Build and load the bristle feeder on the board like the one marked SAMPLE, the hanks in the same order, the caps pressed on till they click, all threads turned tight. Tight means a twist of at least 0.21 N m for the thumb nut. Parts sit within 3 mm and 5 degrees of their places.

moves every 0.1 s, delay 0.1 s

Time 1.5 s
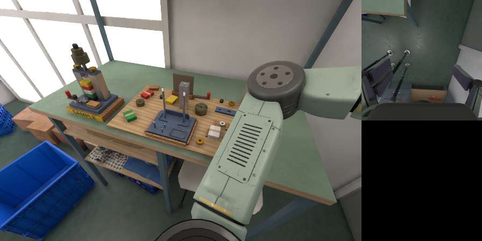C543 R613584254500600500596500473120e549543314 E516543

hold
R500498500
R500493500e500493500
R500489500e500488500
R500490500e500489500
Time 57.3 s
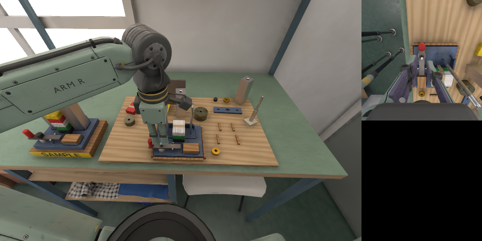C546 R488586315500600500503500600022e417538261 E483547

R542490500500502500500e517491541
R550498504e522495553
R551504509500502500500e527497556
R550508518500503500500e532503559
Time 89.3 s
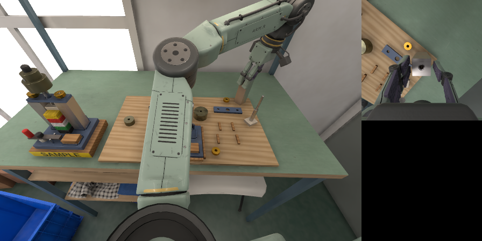C546 R568581380489598514579500561052e499541327 E483547

R500500500500500500460
R500500500500500500460
R500500500500500500460
hold
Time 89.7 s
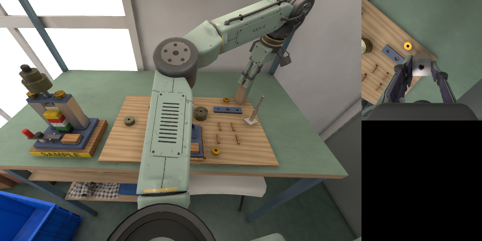C546 R568581380489598514579500561037e499541327 E483547

hold
hold
hold
hold
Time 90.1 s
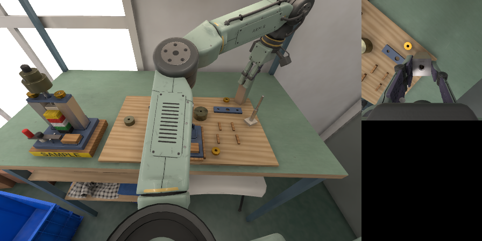C546 R568581380489598514579500561037e499541327 E483547

R500496500
R499491499
R496484494500502500500e495489495
R491479487500504500500
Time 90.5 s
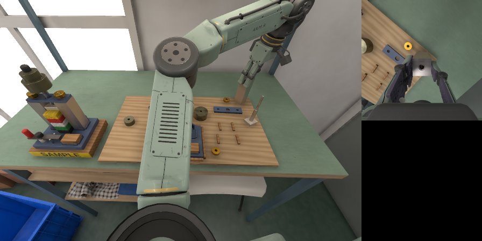C546 R568579380489598514579500561037e498539326 E483547

R482479477500507500500
R474483468500509500500
R467486462500510500500e451488487
R464487460499512500500e451489485
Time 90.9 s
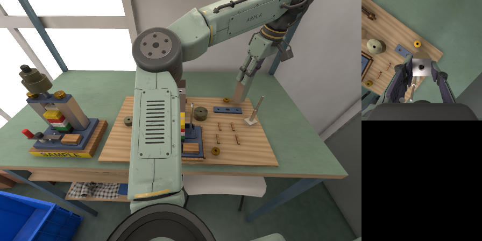C546 R559572368491598516586499551037e482534322 E483547

R464483463499512501500e455492484
R464478467499512501500e460494483
R465472470499513500500e464494481
R466467474499514500500e469494481
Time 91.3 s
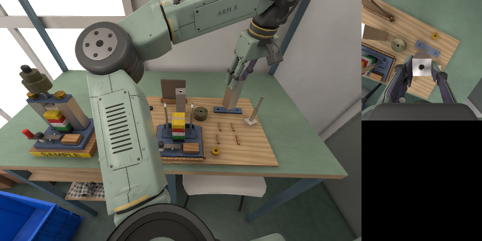C546 R544564353494598517594499535037e463531314 E483547

R466463475499514501500e473494482
R468462477500513501500e477495483
R466462476500512500500e477497483
R465466476499511500500e476495479
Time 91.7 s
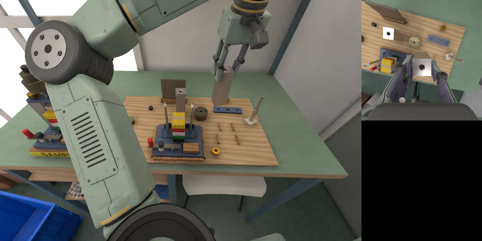C546 R529549342498598518599500515037e452529307 E483547

R463474477499511500500e473493472
R463482478500510501500e471494468
R470493482500507501500e475499475
R478500487500504500500e480504483
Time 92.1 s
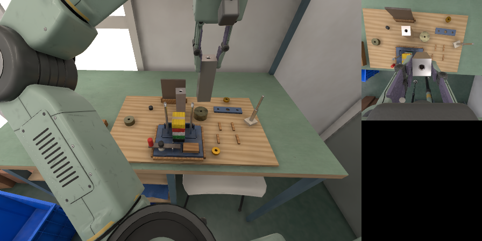C546 R514539333500598518600500500037e441527295 E483547

R488502494499502500500e489504492
hold
hold
hold
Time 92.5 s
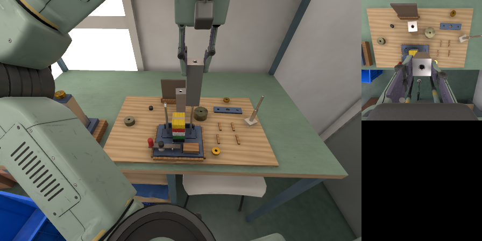C546 R509540330500598517600500497037e438529293 E483547

R500502500
R501506500501500499500
R501508501
R500510500
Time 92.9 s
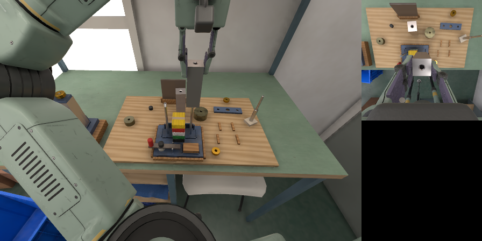C546 R510542330501598518600499497037e437530293 E483547

R500517500
R500524500
R499529500
R500533500
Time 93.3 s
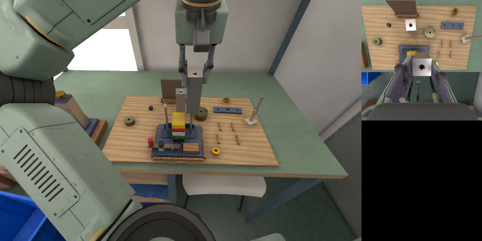C546 R510552330501598518600499497037e433536294 E483547

R500533500e491515500
R500533499e491515499
R500532499e492515500
R500529500e493514501
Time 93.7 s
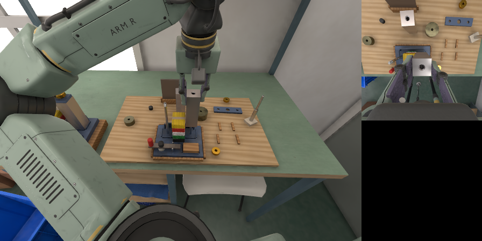C546 R510566330501598518600499497037e429543294 E483547

R500521500e495510501
R500514500e497507500
R500509500
R500507500
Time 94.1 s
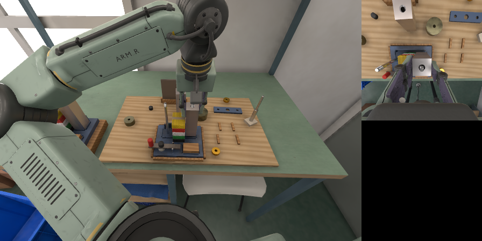C546 R510576331501598518600499497037e428547294 E483547

hold
R500500500
hold
hold
R500499500
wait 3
R500500500500500500510
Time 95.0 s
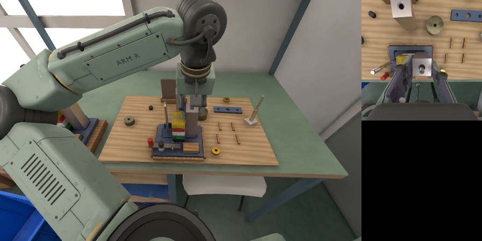C546 R510577331501598518600499497037e427547294 E483547

R500500500500500500506
hold
hold
hold
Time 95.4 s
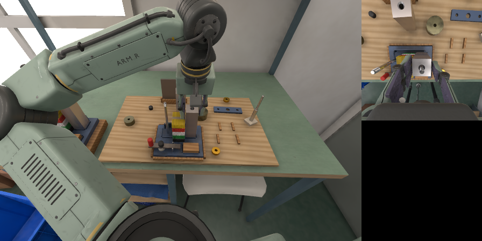C546 R510577331501598518600499497043e427547294 E483547

hold
R500496500
R500490500
R500485500
R500481500500502500500
R500479504500510500500e504492500
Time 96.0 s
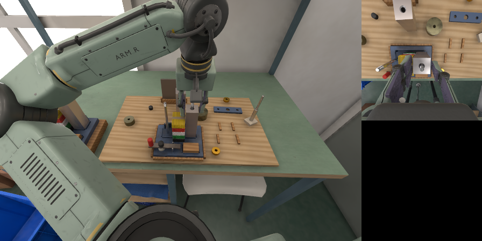C546 R510572331501598518600499497043e429544294 E483547

R501478510500520500508e504490498
R501481518500528500500e505498505
R500487525500532501500e506502509
R500496527500534501500e505506510
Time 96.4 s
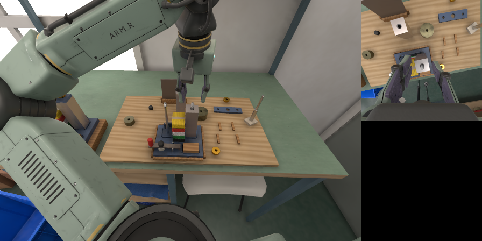C546 R510563336507598517594499465051e431543296 E483547

R500502527501535500500e503506508
R499509524501534500500e501509507
R497514523501534500500e501508506
R494516522500534500500e500511506
